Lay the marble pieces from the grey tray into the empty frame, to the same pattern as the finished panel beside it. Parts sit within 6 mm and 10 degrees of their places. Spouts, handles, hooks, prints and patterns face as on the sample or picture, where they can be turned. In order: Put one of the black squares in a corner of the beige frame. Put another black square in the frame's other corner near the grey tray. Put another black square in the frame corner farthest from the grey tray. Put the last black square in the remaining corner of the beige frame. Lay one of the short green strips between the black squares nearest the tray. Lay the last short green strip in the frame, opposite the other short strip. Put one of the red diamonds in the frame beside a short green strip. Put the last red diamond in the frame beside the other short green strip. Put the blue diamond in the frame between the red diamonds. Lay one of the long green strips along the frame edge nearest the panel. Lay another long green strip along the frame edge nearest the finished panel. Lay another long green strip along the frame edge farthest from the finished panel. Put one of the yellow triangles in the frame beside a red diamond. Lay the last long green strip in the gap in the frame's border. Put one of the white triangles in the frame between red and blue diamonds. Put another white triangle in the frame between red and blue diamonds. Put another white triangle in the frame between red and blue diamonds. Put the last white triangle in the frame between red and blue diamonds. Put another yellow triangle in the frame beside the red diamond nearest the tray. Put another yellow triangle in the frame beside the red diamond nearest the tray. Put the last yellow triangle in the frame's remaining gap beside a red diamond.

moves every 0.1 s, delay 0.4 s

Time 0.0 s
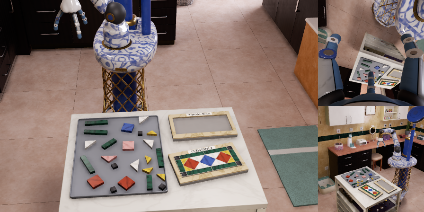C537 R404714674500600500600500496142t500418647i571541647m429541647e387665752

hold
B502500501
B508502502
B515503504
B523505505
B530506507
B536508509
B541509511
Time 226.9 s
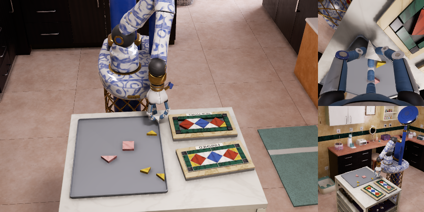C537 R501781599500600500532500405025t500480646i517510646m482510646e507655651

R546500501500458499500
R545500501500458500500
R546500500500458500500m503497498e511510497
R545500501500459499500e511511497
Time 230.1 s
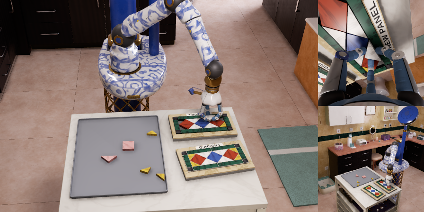C537 R559783600500600500580499560026t500479647i518511647m481510646e520667647

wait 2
R500496500m501500500
R499491499
R493487493
R486485485500499500500
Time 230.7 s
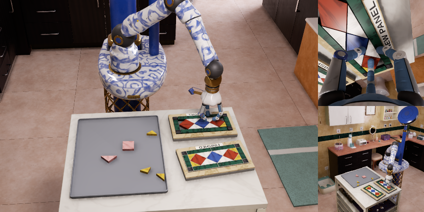C537 R559783600500600500580499560030t500477647i520512647m480511646e520667647

R476486473500498500500
R468488464500498500500
R460491456500498500500e484499478
R456493452500497500500e484502476
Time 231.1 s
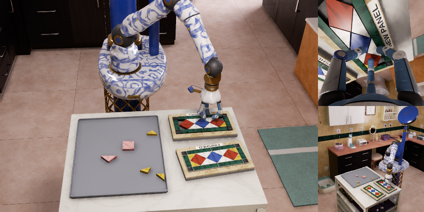C537 R557779598501600500580499560030t500477647i520512647m480511646e518666647

R456495450500497500500
R455498450500498500500
R455500449499498500500
R455502450499497501500
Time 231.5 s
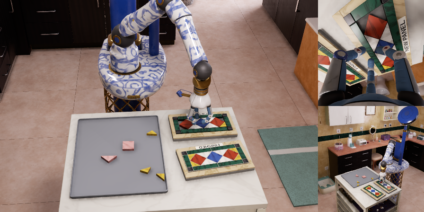C537 R545775585501600500578499562030t500477647i520512647m481511646e512663640

R456504450499497501500
R456507450499497500500e482522467
R455509450499497500500e481526467
R455511451499498500500e479529467
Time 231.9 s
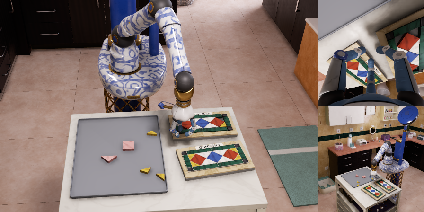C537 R524773561501600501576499565030t500477647i520512647m481511646e504667627

R461513457499498500500e479530470
R468514465e481529476
R478514476499499500500e487524483
R487512486499499500500
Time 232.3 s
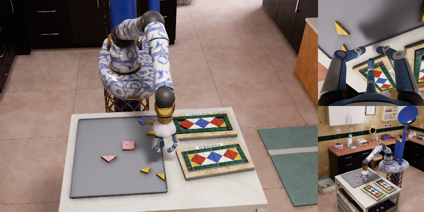C537 R505776539500600501572500569030t500477647i520512647m481511646e496676613

R495508494
R499504498
hold
hold
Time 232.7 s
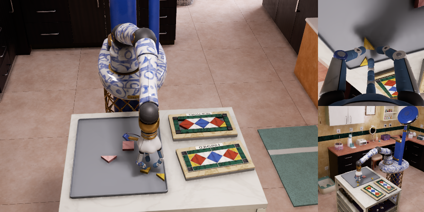C537 R492782526499600501571500570030t500477647i520512647m481511646e488689602

R500500500
hold
hold
hold
R497502500500493500500
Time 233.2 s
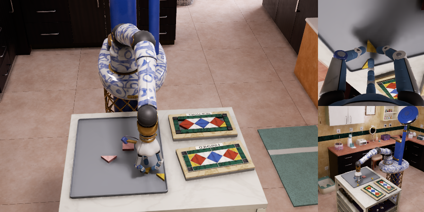C537 R492784525499600500571501571030t500477647i520512647m481511646e487691600

R495504499500486500500
R495507500500489500500
R498508500
R500508500
R500506500
R500503500
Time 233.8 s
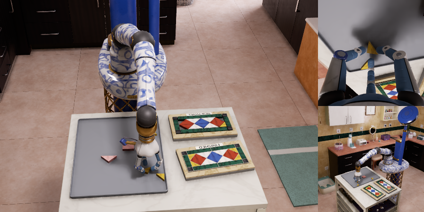C537 R491785525499600500564500577030t500477647i520512647m481511646e486691600

hold
Ri500499499
hold
Rt500503500i497498499m502499500
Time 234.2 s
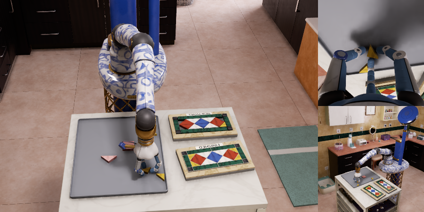C537 R490788525499600500561501579030t500477647i520512647m481511646e486693599

Rt500508500i493496500m507496500
Rt500501500i498499500m502499500
Rt500503498i496498498m505497498
Rt500503498i496498498m504497498
Rt500505499
Rt500500501i502502501m498501501
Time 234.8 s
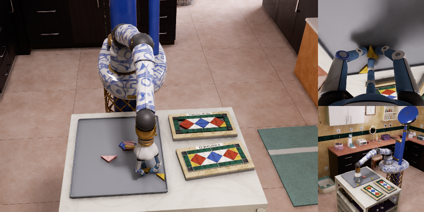C537 R490788525499600500561501579022t500481647i516509646m484509647e486693599

Ri499499499m502499499
Rt500500499
Rt500502499i497498499m504498499
hold
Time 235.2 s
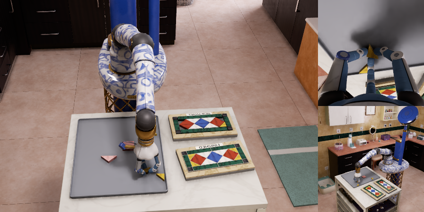C537 R490788525499600500561501579017t500483646i514508645m486508646e486693599

hold
R500496500t500501500i497499499
R500493501500501500500
R502489503500502500500
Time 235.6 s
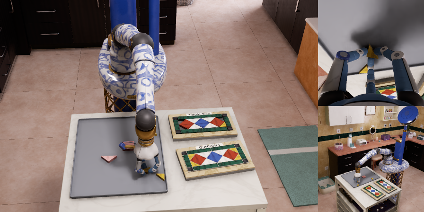C537 R490788525499600500561501579017t500483646i515508645m486508646e486693599

R504486506500503500500
R508486512500506500500
R512488520500510500500
R518491529500515500500
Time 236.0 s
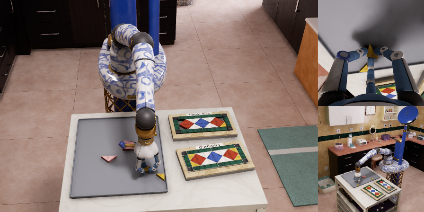C537 R490787525499600500561501579017t500482646i514508645m486507646e486692599

R523494536500518500500
R527497543501522500500e525475529
R530498548501525500500
R532499550501526500500
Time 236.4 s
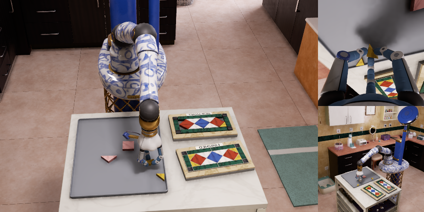C537 R493782530500600499568501573017t500482646i514508645m486507646e488685604

R531499551501525500500
R531500551501525501500
R531500550501525501500
R528500545501523500500i497498499e520490533
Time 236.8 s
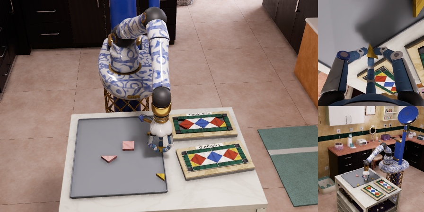C537 R506780550500600499590500544017t500482646i514508645m486507646e498673616

R524501539500521500500e517493530
R520502532501517500500e512496523
R516502525501512500500i497499499
R510502516501508500500
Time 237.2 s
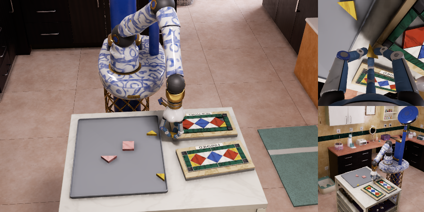C537 R519780571500600499600500509017t500482646i514508645m486507646e506666631

R506501508500504500500
R502501503500502500500
hold
hold
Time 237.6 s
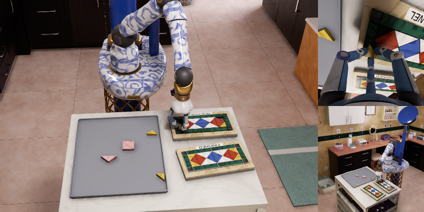C537 R527781584500600499599500486017t500482646i514508646m486507646e512663641

hold
hold
R500501500
R501503499501500499500
R501503499
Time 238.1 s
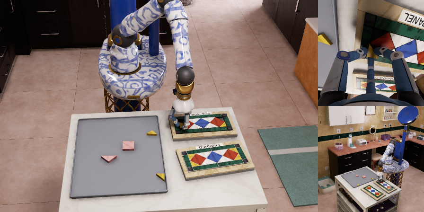C537 R528782585500600499599500483017t500482646i514508646m486507646e513663643

hold
hold
hold
hold
Rt500501499i499499499m501499499
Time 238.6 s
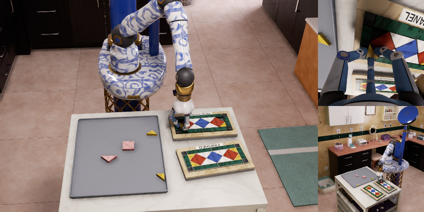C537 R529783585501600500599499483017t500482646i514508646m486507646e513664642

Rt500500499i499500500m501500500
Rt500499500i501501500m499501500
Rt500498500i501501500m499501500
hold
Rt500499500
Ri501501500m498501500
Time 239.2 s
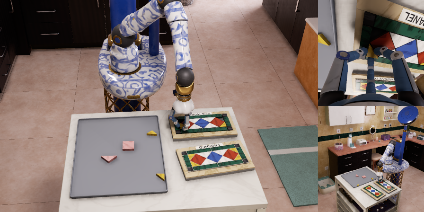C537 R529783585501600500599499483018t500482646i515508646m486507646e513664642

Rt500500501i501501501m498502501
hold
Ri501501501
hold
Rm499500500
hold
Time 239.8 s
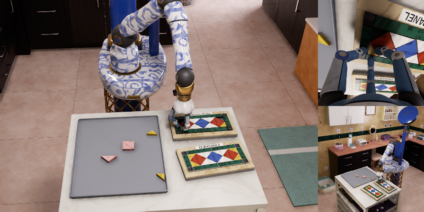C537 R529783585501600500599499483022t500480646i516509646m484509646e513664642

hold
R500496500
R498492500499501500500
R489489499500504500500
R477489498500509500500
R459493494500515500500m501500500
R446499493500519501500e485493493
R443505493500520501500e487497488
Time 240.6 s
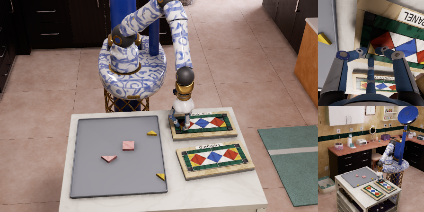C537 R528781585501600500599499483024t500480647i517510647m483510647e512663642

R449510494500519501500e489500485
R463512495500514500500e492504485
R477512497500509500500
R489508499
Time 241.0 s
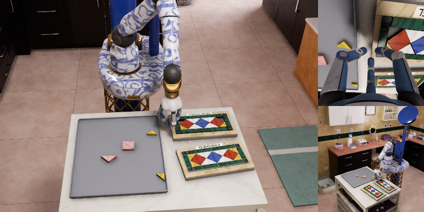C537 R516778584501600500595499467023t500480647i517510647m483510647e506659641

R496504501500501501500
hold
R501500500
hold
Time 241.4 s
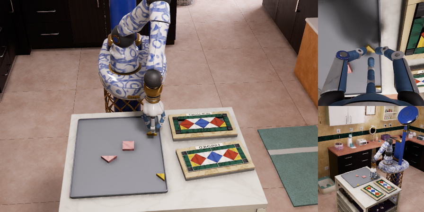C537 R497783581501600500584499446023t500480647i517510647m484510647e502660635

hold
hold
R500506500
R500512500
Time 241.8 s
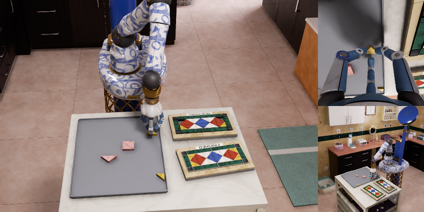C537 R496784581500600499583500444023t500480647i517510647m484510647e503660635

R500511500
R500507500
hold
R500501500
hold
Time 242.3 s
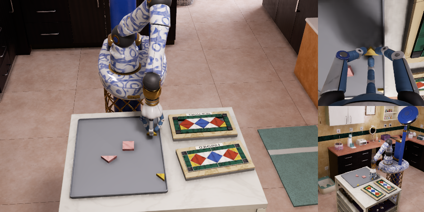C537 R496787581500600499583500444023t500480647i517510647m484510647e503662633

hold
Rt500503500i498498500m503498500
Rt500505500i496497500m504497500
Rt500505500m505497500
Rm502499500
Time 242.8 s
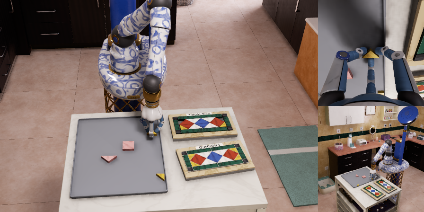C537 R496789581500600499583500444023t500480647i517510647m484510647e503663632

Rt500503498i496498497m505497497
hold
hold
Ri497498499
hold
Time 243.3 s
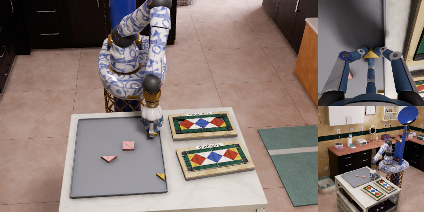C537 R496789581500600499583500444017t500484647i515508647m486508647e503663632

hold
R500496500
R500492500
R501489501500499500500
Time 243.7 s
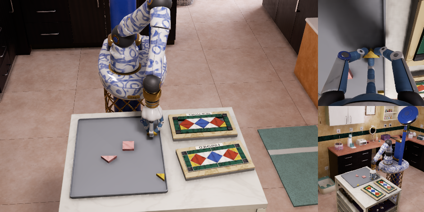C537 R496789581500600499583500444016t500484646i514508646m486508646e503663632

R504487502500497500500
R510487505500492500500
R516488508500486500500
R523491512500480500500
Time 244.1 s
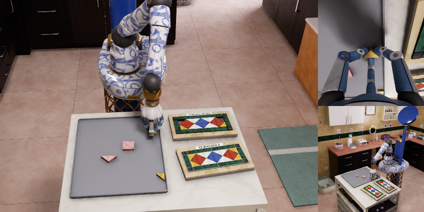C537 R496787581500600499583500444017t500484646i515508647m487508646e503662633

R529494515501475500500
R535497519501470500500i496499498m503497498e507497514
R539499520500467500500
R538501520500468500500
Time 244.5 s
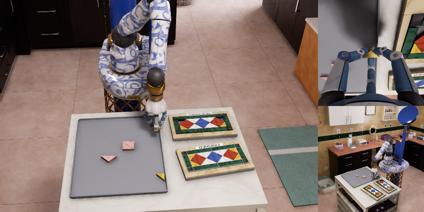C537 R501781584500600499590499457017t500484646i515508647m487508646e502658637

R533502517500472499500
R526502514500478499500
R519502510500483500500
R512502506500489500500
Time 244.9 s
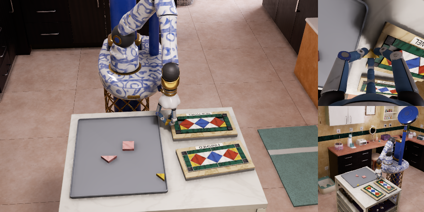C537 R516780592500600500600500501017t500484646i514508646m486508646e505657643

R507501503500494499500
R502500502
R500500501
hold
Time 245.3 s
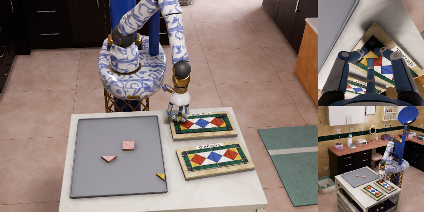C537 R526781597500600499595500531017t500484646i514508646m486508646e506657646

hold
hold
R500502500498499501500
R500503500497497502500
R501502501497498501500
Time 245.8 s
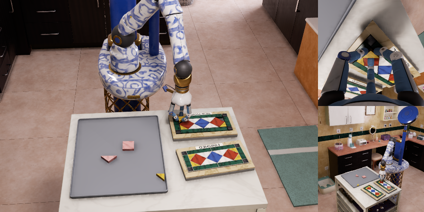C537 R527782598501600499594500534017t500484646i514508646m486508646e506657646

hold
hold
hold
Rt500502499i499499499m502499499
Rt500499500i499500500m501500500
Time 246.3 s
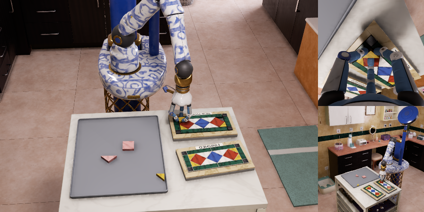C537 R527783597499600497593502536017t500484646i514508646m486508646e508657647

Ri501501500m499500500
Rt500498500i501501500m498501500
Ri502501500
hold
Rt500499500
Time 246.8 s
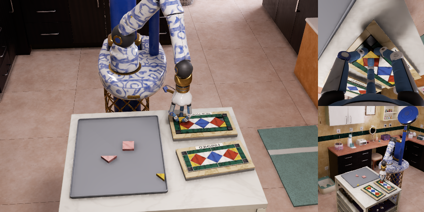C537 R527783598499600496593502536017t500483646i514508646m486508646e508657647

hold
hold
R499496500t500495500i505503500m495503500
R499492498t500493500i506504500m494504500
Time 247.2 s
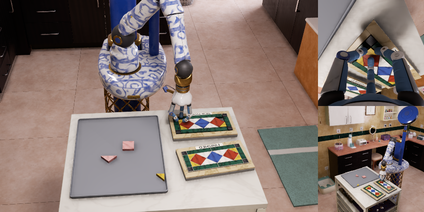C537 R527783598499600496593502536021t500481647i516509646m484509647e508657647

R497487490500498501500
R495484480499497500500
R492484465499495500500e495501489
R489486452499493500500e497507480
R487490441498492500500e496512471
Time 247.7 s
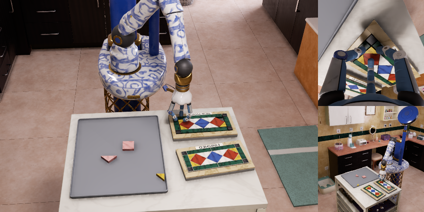C537 R527780597499600496593502536032t500476647i520512646m480511646e507656648

R485493436497491499500e494515466
R484495434497490499500e493519463
R484498434497490499500e492523461
R484502433497491499500
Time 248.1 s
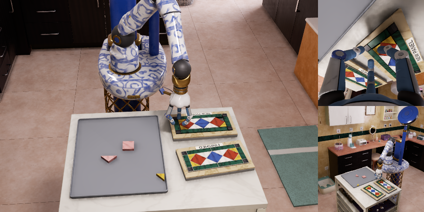C537 R523774580499600495590503544036t500474647i522513646m478513647e505657643

R485504433496491499500
R485507433496491499500
R485510435496491499500
R486513442496492500500
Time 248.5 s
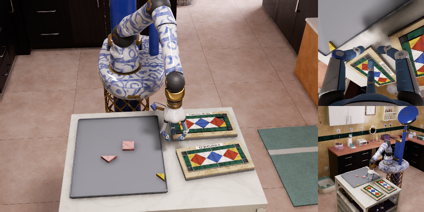C537 R517772553501600491583504556036t500474647i522513646m478513647e502665627

R489514452496493500500
R493514467497495499500
R495514480498497499500
R498510491
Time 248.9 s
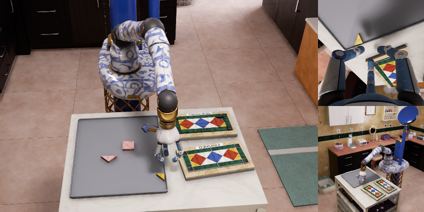C537 R511775528502599489576506565036t500474647i522513646m478513647e496682609

R500505497
hold
hold
hold
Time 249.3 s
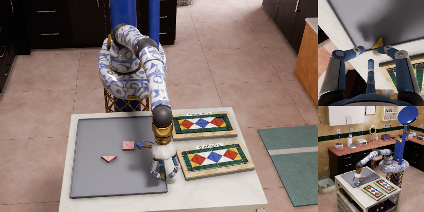C537 R507781513503599486570508571036t500474647i522513646m478513647e491698599

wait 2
R500504500
R501508501
R500508501
R499505500
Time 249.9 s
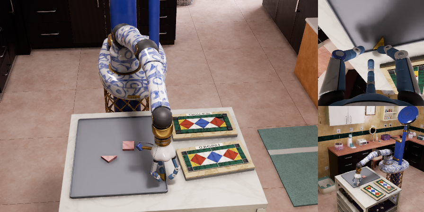C537 R507782512504599485570508571036t500474647i522513646m478513647e490699599

R492502500
R486501501e498495501
R483500501i501500501
R484500500i502500501
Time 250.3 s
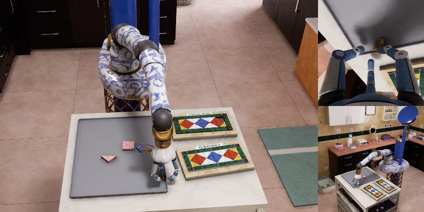C537 R507784512504599485570508571036t500474647i522513646m478513647e491700598

R489500500
Ri502500501
Ri503500501
hold
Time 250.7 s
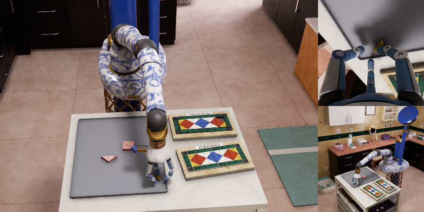C537 R503785513504599485570508571035t500474647i521513646m478513647e490699598

hold
R500496500t500503500i499500501m502499500
R500492500t500503499i497499499m503498499
R499492503502500501500t500503499i495498498m505497498
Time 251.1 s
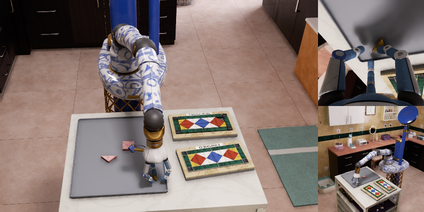C537 R500785513504599485570508571035t500474647i522512646m478513647e488698598

R498495507505501501500t500503499i495498498
R497499510507502502500t500500501i499500500m501500500
R496502512509502502500t500501500i498499500m501499500
R498503510508501502500t500501500m502499500
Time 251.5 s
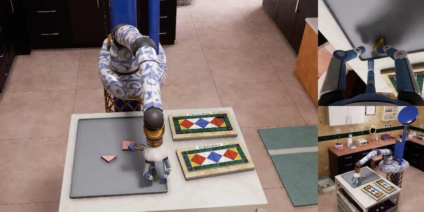C537 R500783513503599486570508571032t500476646i521512646m479512646e488697599

R498503507505501501500t500501500i500500501m500500501
R499502503502501501500t500499500i502501501m498501501
R500502501
R501502500t500499501
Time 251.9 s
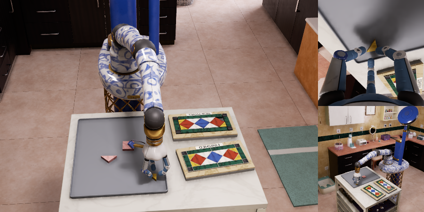C537 R498783517500600496572502570027t500478646i518510645m482510645e488699598

hold
hold
hold
hold
